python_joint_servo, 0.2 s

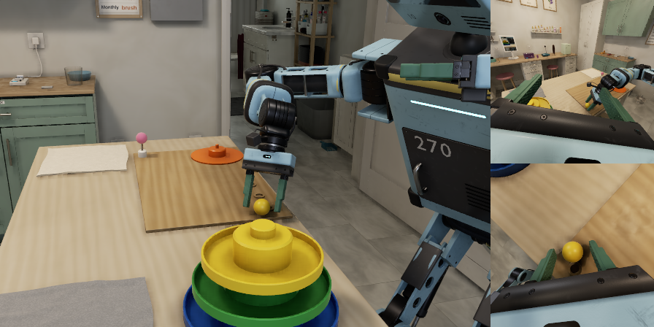R joints 104 68 -84 131 -114 65 34, 461 -237 33, 38 25 -89, 54 -84 -1, 63. L joints 84 36 -20 143 -114 65 18, 413 74 369, 53 -85 -7, -84 -51 -19, 110. Torso joints 382. Base. Camera 1109 558 493, -57 -75 -33, -80 60 2
right.servo_j([1.811, 1.184, -1.466, 2.286, -1.985, 1.127, 0.587])
right.gripper.move(0.063)
left.servo_j([1.474, 0.636, -0.340, 2.500, -1.986, 1.132, 0.313])
left.gripper.move(0.110)
torso.move(0.382)
base.move(0.000, 0.000, 0.000)

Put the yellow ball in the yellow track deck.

right.servo_j([1.804, 1.183, -1.469, 2.284, -1.994, 1.122, 0.588])
right.gripper.move(0.023)
